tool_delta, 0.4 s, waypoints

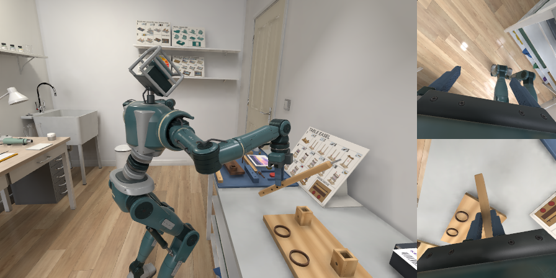R 284 366 720, 10 99 -7, 60 -1 80, 19. L -265 379 1493, 0 100 0, 64 0 -77, 110. Base. Camera 514, 1 28 96, 100 -3 0

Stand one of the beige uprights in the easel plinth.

R407442475510463534481 L500500500 B500500500
